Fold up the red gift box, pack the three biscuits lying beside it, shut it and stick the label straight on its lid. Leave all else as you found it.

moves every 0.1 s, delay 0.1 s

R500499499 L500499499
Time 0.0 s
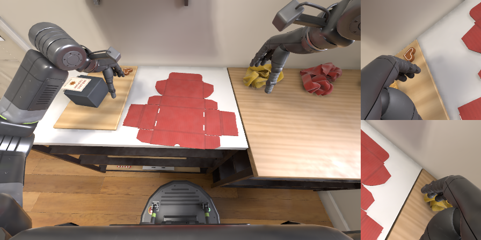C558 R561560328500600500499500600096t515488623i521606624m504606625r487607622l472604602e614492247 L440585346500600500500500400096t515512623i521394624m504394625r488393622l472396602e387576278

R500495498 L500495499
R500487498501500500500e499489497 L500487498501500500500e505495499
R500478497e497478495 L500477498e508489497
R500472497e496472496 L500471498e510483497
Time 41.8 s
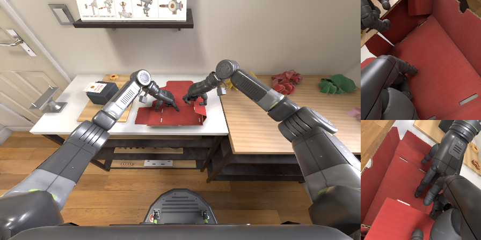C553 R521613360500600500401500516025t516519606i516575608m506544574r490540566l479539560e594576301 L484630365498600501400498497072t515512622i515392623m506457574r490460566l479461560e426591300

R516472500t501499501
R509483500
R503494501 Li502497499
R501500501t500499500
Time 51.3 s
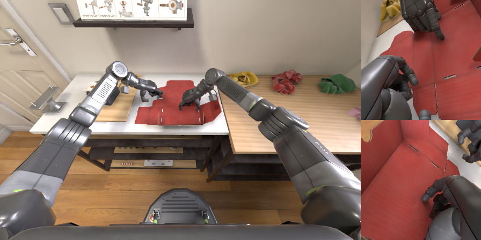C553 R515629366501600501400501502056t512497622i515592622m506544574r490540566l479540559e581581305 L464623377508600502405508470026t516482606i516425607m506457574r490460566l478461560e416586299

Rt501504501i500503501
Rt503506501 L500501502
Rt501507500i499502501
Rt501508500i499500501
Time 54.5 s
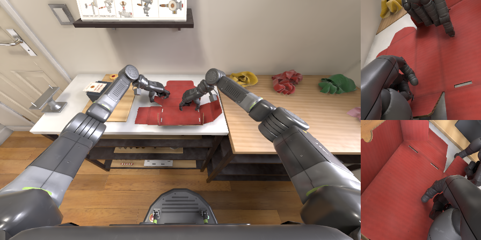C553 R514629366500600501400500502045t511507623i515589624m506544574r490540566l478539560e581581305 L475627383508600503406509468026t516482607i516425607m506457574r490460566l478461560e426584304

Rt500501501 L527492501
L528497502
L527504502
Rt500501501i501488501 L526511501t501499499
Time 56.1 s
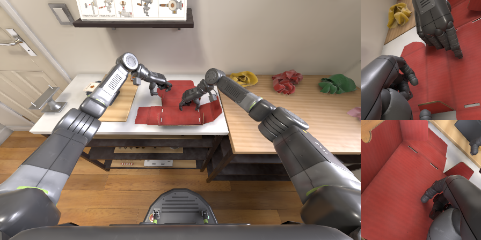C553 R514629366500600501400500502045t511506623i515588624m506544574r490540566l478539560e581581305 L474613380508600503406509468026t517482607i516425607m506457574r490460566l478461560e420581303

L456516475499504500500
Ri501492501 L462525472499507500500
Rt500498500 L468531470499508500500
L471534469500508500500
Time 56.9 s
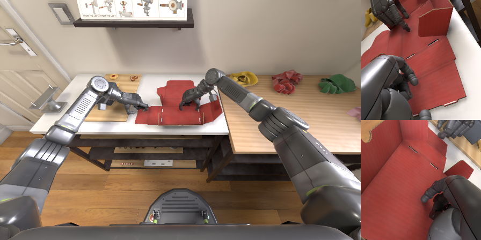C553 R514629366500600501400500502045t511506623i515588624m506544574r490540566l478539560e582581305 L446629359509600502402510482026t517482607i516425607m506457574r490460566l478461560e399592284

Rt499496500i500494501
hold
R507520498t499495500
hold
Ri501495500 L501501502
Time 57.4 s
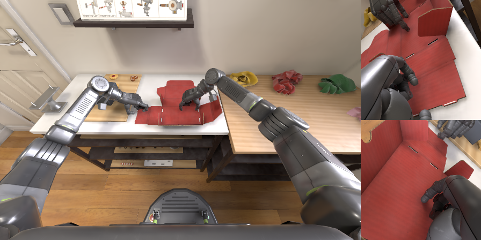C553 R514629366500600501400500502045t511506624i515588624m506544574r490540566l478539560e581581305 L446629359509600502402509482026t517482607i516425607m506457574r490460566l478461560e399592285

Rt500494499 L502502503
L502502503
hold
Ri501496501
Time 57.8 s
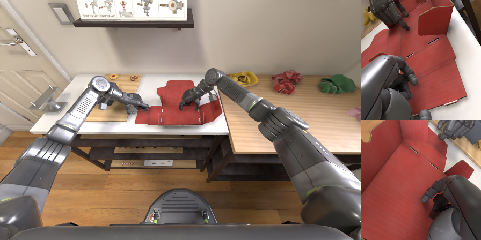C553 R514629366500600501400500502046t511505623i515588624m506544574r490540566l478539560e581581305 L446630360509600502402509482026t517482607i516425607m506457574r490460566l478461560e400592285

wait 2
Ri501497501 L502508501500500502500
Rt500495500 L504515502499500504500
L505513501
L506505502
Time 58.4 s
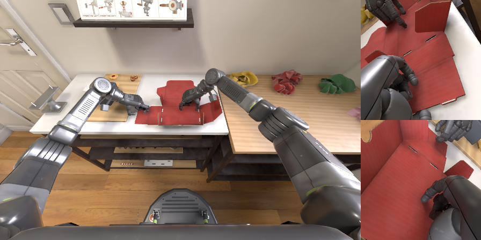C553 R514629366500600501400500502045t511506623i515588624m506544574r490540566l478539560e581581305 L447634360506600501402506482026t517482607i516425607m506457574r490460566l478461560e401593286

Rt500495500i500497501 L506503501i500499501
L506502501
Rt500496500i500498501 L505497500e498497500
L505492500
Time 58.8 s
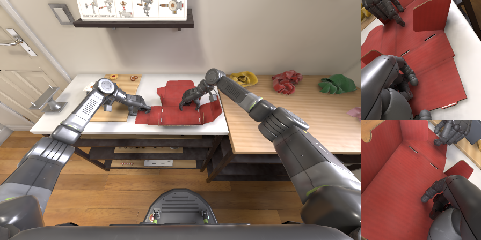C553 R514629366500600501400500502045t511506623i515588624m506544574r490540566l478539560e581581305 L448634360505600501402505482026t516482607i517426607m506457574r490460566l478461560e402593286

L506488501499500504500i499499501
L507487501498500507500t500498499
L509486501498500510500
L511487501498500511500i500501499
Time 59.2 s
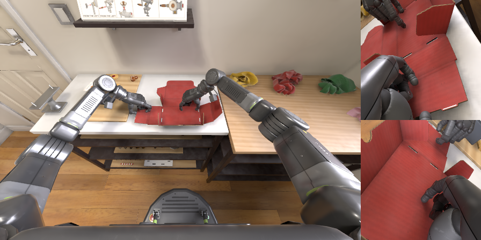C553 R514629366500600501400500502045t511506623i515588624m506544574r490540566l478539560e582581305 L449630360498600499402498482028t516483607i516424608m506457574r490460566l478461560e402589289

Rt500497500i500499501 L514488501498500512500t501497498
Ri501499501 L515490501497500512500
L517492501497500512500t501496498
L518494501498500512500
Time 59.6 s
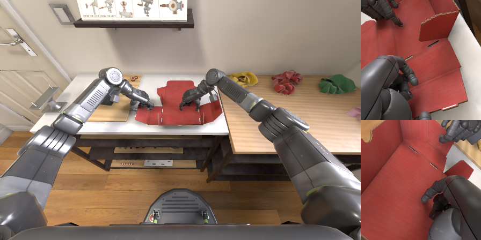C553 R514629366499600501400499502045t511506623i515589624m506544574r490540566l478539560e582581305 L452625360481598497403481482027t516483607i516425607m506457574r490460566l478461560e406585294

L519496500498500512500t501496498
L517497500498500510500
L503493500499500500500t501496498
Ri500499500 L486490500501500488500t502497498
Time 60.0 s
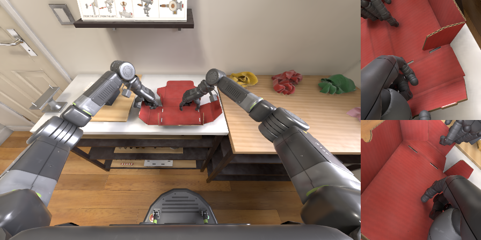C553 R514629366499600501400499502045t511507623i515589624m506544574r490540566l478539560e582581305 L457622360468594495407467482026t516482606i516425607m506457574r490460566l478461560e410582299

L474499501503500482500t501499500
Ri500498500 L473514501504500480500t500502501
L481525501503500480500
L488527501503500481500t499502501
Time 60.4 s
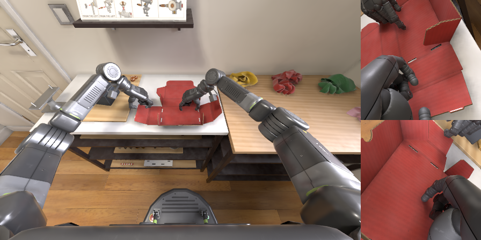C553 R514629366500600501400500502045t511507623i515590624m506544574r490540566l478539560e581581305 L449624360492600499402492482024t517480605i516425607m506457574r490460566l478461560e401588289

L497524501503500482500
Ri500498501 L503519501503500484500
Rt501496501 L512511501502500490500
L519503501
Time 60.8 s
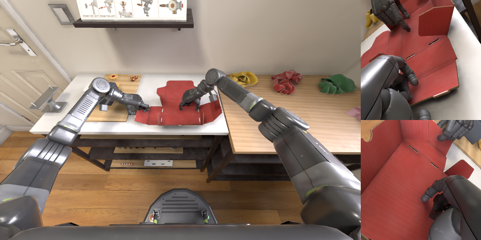C553 R514629366500600501400500502045t511507623i515589624m506544574r490540566l478539560e581581305 L448632360514599503403515482025t516481606i516425607m506457574r490460566l478461560e400593284

L521490501500500502500
Rt500496500 L517480501499500505500
L518472502499500507500e501485512
L522471502498500509500e504483516
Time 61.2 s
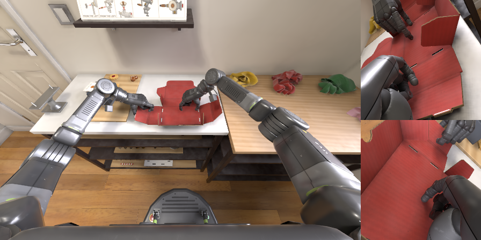C553 R514629366500600501400500502045t511507623i515589624m506544574r490540566l478539560e581581305 L455629360515599503403515482025t516481606i516425607m506457574r490460566l478461560e402594286

Rt500495500 L528475502498500510500
L534480501498500509500
L539485502
Ri501499501 L541490501499500502500
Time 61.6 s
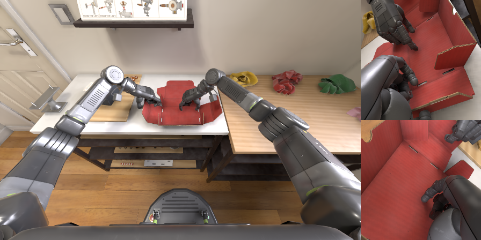C553 R514629366500600501400500502045t511506623i515589624m506544574r490540566l478539560e581581305 L467618360501600501402501482026t516482606i516425607m506457574r490460566l478461560e408587294

L541495501
L539499501r500501499
L528501502
L515499502
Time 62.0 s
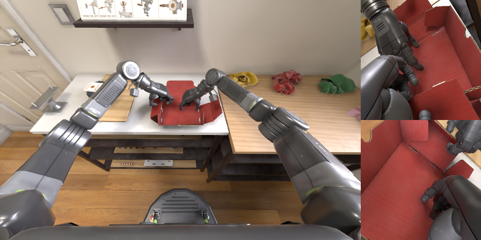C553 R514629366500600501400500502045t511506623i515589624m506544574r490540566l478539560e581581305 L480615360500600500402500482026t516482606i516425607m506457574r490459566l478461560e415587298

L498487501t500499500
L486473501
Ri500499501 L482469501
L485473501
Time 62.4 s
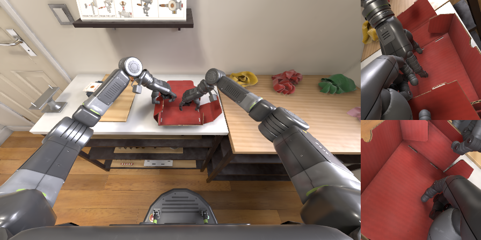C553 R514629366500600501400500502045t511507623i515589624m506544574r490540566l478539560e581581305 L481610360500600500402500482025t516481606i516425607m506457574r490460566l478461560e415585300

L492484501
Rt501494500
L500500502t500501500
Ri500499500
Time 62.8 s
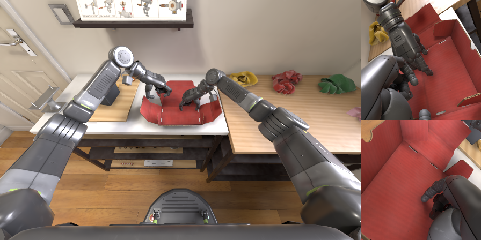C553 R514629366499600501400499502045t511507623i515589624m506544574r490540566l478539560e581581305 L477602360500600500402500482025t516481606i516425607m506457574r490460566l478461560e413582300

Rt499494500
R506512498t501488501i500506502 L500502510501502502500t501495500i501505500
R505498498t501483500i500509502 L499504526503504506500t501495500
R501490494t503483498i501516498 L498505539504506508500i501505500
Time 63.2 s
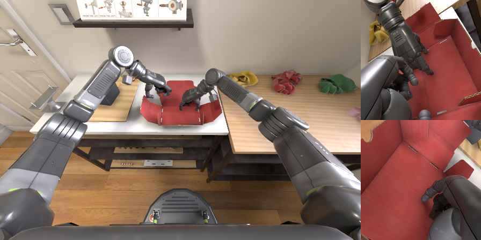C553 R515629366500600501400500502050t511502623i515591625m506544574r490540566l478539560e581581305 L477602362500600501401500483025t516481606i516426607m506457574r490460566l478461560e413581301

R491487487t503490499i502514496 L498504543504507509500
R488488481t503496500i501507498 L497507538505507509500t500499500
R486491477t502501501i500502500 L498513532506508510500t500501500
R487495477i499498501 L498524524505507511500t500498499i501505499m500500499r500500499l501500499
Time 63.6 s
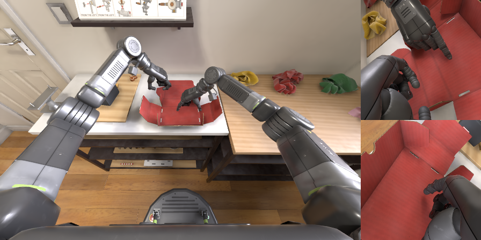C553 R512625359502600500400502502074t515486622i516607623m506544574r490540566l478539560e584580302 L475606379486599507401487493018t517477606i517431607m506457574r490460566l478461560e429569309

R487499478e505502497 L499534512503503511500t500499500i500500501m500499500r500501500l501500500
R488503479e504503497 L499537502502500508500t500496499i500504499m500500499r500500499l500500499
R487505479e503505497 L500530499t500500501i499498501m500500501r500500501l500500501
R490507483e501506496 L499520499t500496500i500505500
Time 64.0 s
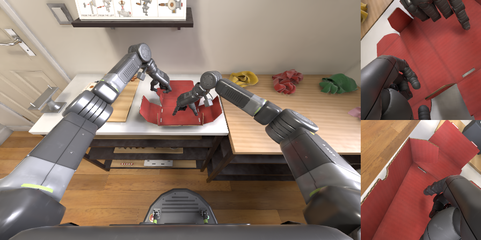C553 R507625352503600500400503502072t515488623i515605624m506544574r490540566l478539560e586581302 L474617384475596511403475496015t517475606i518433607m506456574r490460566l479461559e435570310

R495511490 L500514499500500500500
R499515497 L500509498t501496500
R500521499 L501505498t501497500i501505500
R501518499 Li501505500r500500499
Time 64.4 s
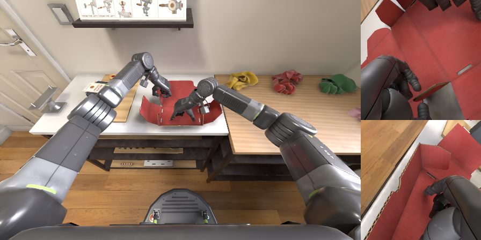C553 R504630348502600500400502502072t515488623i515606624m506544574r490540566l478539560e586584301 L474624384474596511403474496009t517471606i518437608m506457575r490460567l479461560e436573309

Lt500497500i501505500
R501516499 Lt500497500i500505500
Rt500501500 L499501501t500496500i500505500
Lt500496500i500505500
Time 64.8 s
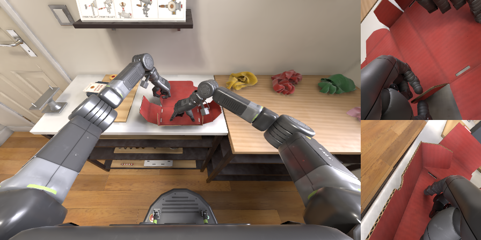C553 R504630349500600501400500502073t515487623i515606624m506544574r490540566l478539560e586585301 L474625385474596512403474496003t518468606i519443608m506456575r490460566l479461560e437573311

Rt499502501 Lt500496500i501505500
Rt500503501 L499498499501500500500t500497500
L500495495503500500500t500497497i501504497m500500499l500500499
L500493490505500500500t501488492i502512491m500500497r500500498l500500497
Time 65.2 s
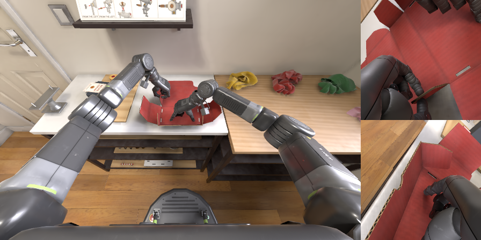C553 R504630349500600501400500502073t515486622i515605624m506544574r490540566l478539560e586585301 L474624385474596512403474496000t518465607i519447609m506456575r490460566l479461560e436573310

Rt500503501 L500492486506500500500t503480486i504519484r500500497l501500497
L500493483506500500500t503479485i504520484m500500497r500500497e471511490
Rt500503501 L500494481507500500500t503478485i504521484m500500497r500500497l501499497e471510488
Rt501503501 L500496479507500500500m500500497r500500497
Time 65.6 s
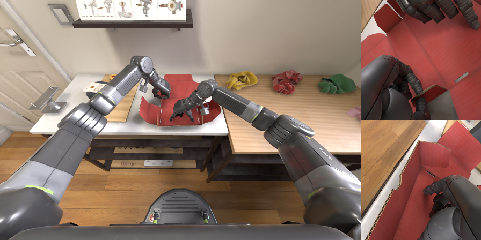C553 R503630348500600501400500502073t514488623i517607624m506544574r490540566l478539560e586585301 L475622380474594520403475494000t518462605i520448607m506456572r490460563l479461557e426578306

L502498478507500500500i505521483m500500497r500500497l500500498
L502502478507500500500i505521482m500500497r500500497l500500498
L503506478507500500500
Ri496497500 L503510479506500501500m500500497r500499497l500499498
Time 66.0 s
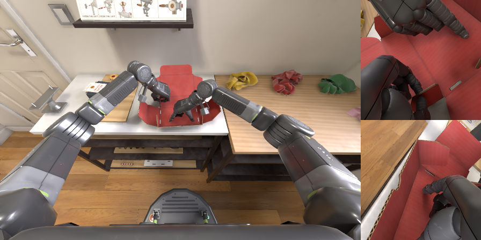C553 R504630348500600500400500501072t514488623i518607623m506544574r490540566l478539560e586585301 L475621373474592531403476491000t518462606i519448609m506456568r490460560l479460554e416583301

Rt502502500i495497501 L503513481506501501500
Ri495496501 L502516485504499500500m500500497l500499498
Rt503500500i494495501 L502517489502497499500
Rt503498499 L502518493501495498500i506522480m500499498r499499499l500499499
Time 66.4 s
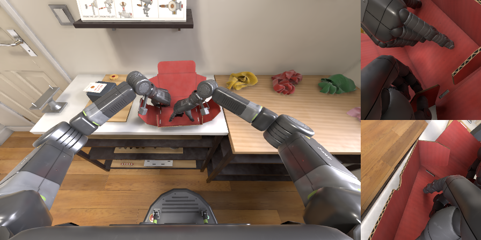C553 R504630349500600501400500501072t513489622i517608623m506544574r490540566l478539560e586585301 L476623366474588540403477487000t520462606i519448609m507456565r490459557l478459552e410588296

Rt504495498i495495501 L501518497501494498500
Ri495494501 L501516499500495498500
Rt505495499 L499513501t499479486r500498499
hold
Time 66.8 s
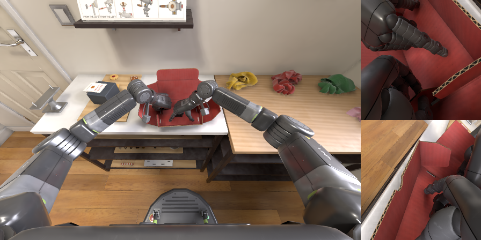C553 R503631349499600501400499501074t513487621i515608623m506544574r490540566l478539560e586585302 L477627365475588541404482480000t521463606i519448608m507455563r490458556l478458551e408591293

Rt505498500i496493502
hold
Ri496493502
Rt505498499
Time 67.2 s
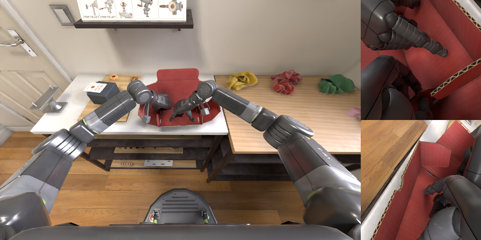C553 R503631349499600501400499500075t514485621i515607623m506544574r490540566l478539560e586585302 L477627365475588541404483479000t521463605i519449608m507455563r490457556l478458551e408592293

Ri497492501
Ri497493502
R504509502499501496500t505498500
R501493501499498496500i497491502
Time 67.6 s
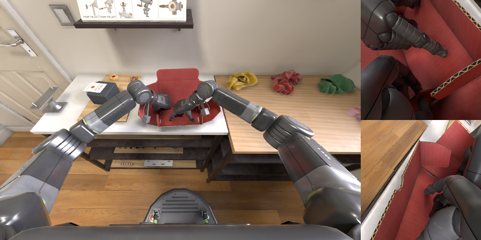C553 R503631349499600501400499500076t515484620i514607623m506544574r490540566l478539560e586585302 L477627365475588541404483479000t520463605i519449608m507455563r490457556l478458551e408592293

R498474500499496497500i498491502 Lt501478485i505520483
R497454500t499502502i500493502
R503446500500499497500t496504502i502504499e503470511 L499510501
R518452502501499491500t496504502i503507499
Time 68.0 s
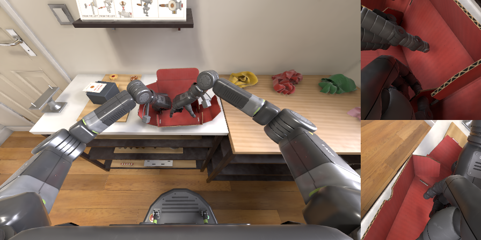C553 R504615348503600500400503496071t518485622i512599625m506544574r490540566l478539560e586577304 L477627364475588541404483479000t521463605i519449607m507455563r490457556l478458551e408592292

R533460503501498487500
R543468503500498485500
R541476503500498487500
R523488502500499492500
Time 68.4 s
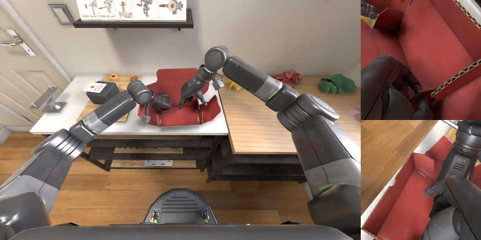C553 R518602349519598502402519494072t515487623i515605624m506544574r490540566l478539560e589568306 L477627364475588541404483479000t521463605i519449607m507455563r490457556l478458551e408592292

R508496501
hold
hold
hold
hold
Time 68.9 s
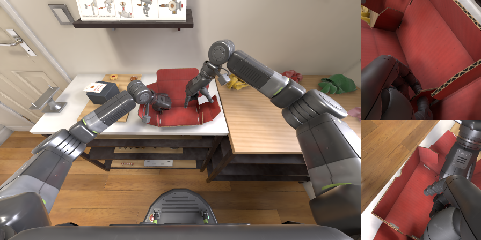C553 R521600349524597502403524493072t515487623i515605624m506544574r490540566l478539560e591565306 L477627364475588541404483479000t521463605i519449607m507455563r490457556l478458551e408592292

R499501501
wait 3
Rt502502501i501502500
Rt527519503i502511496m500500512r500500502
Rt554548492i506521489m498520541r499503524l501498509
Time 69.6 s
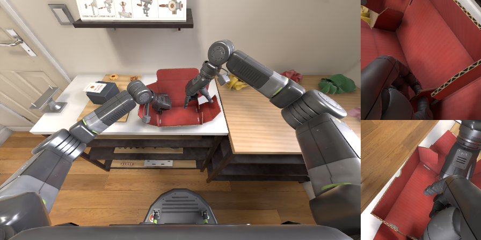C553 R521600349524597502403524493072t516488623i515606624m506544574r490540566l478539560e591565306 L477627364475588541404483479000t521463605i519449607m507455563r490457556l478458551e408592292

Rt556576473i509529482m497570548r495537552l494516537
Rt524588455i509526480m499602517r492590538l483557541
Rt488572459i506518484m501583490r493596508l477580515
Ri503507492r498563483l485564491
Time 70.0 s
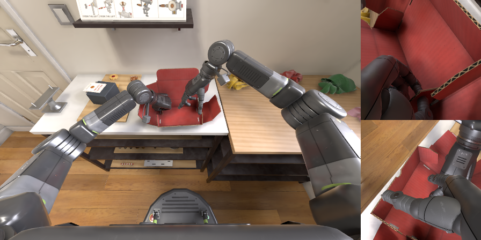C553 R521600349524597502403524493044t580562599i524633608m503608626r485577620l473555598e591565306 L477627364475588541404483479000t521463605i519449607m507455563r490457556l478458551e408592292

Rt485515492i501502497m500510492r500520486l496527487
Ri499489507m500495503r501502498l501506496
Rt502498502i498466511m500473512r501485508l502494504
Rt504495503i497450503m500451509r503461511l505477509
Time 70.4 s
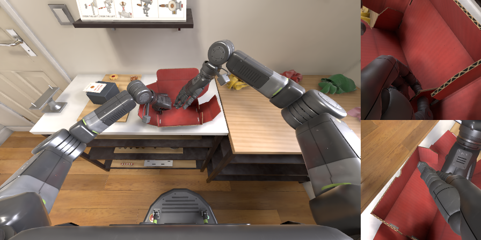C553 R521600349524597502403524493024t559602575i526636606m504646609r483639604l459618591e591565306 L477627364475588541404483479000t521463605i519449607m507455563r490457556l478458551e408592292

Rt502496504i498459495m500448498r503450504l508461505
Rm500467493r502461495l507461495
Rt503497501i500493496r501478491l504476492
Ri500497497m500495497
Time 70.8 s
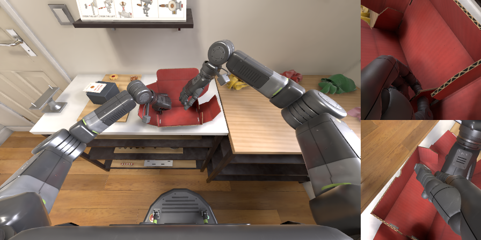C553 R521600349524597502403524493000t561598579i523584608m504589614r486587611l467578597e591565306 L477627364475588541404483479000t521463605i519449607m507455563r490457556l478458551e408592292

Ri500498498l501497498
R507502499500500499500
R522509496500500496500
R537515493500500494500
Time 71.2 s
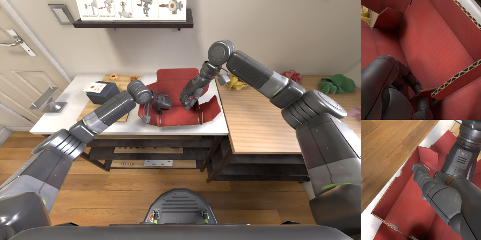C553 R522601349524597502403524493000t564596579i523581605m505584611r487579606l469569591e591565306 L477627364475588541404483479000t521463605i519449607m507455563r490457556l478458551e408592292

R543517491500500493500
R538518492500500494500
R521520496499500496500e513503491
R506520504
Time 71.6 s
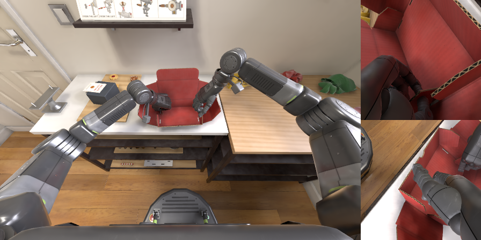C553 R538607345533595502406533494000t564595579i523581605m505584611r487579606l469568591e601567300 L477627364475588541404483479000t521463605i519449607m507455563r490457556l478458551e408592292

R498518515
R497516523
R498518524498500500500
R499520521495500499500m501503502
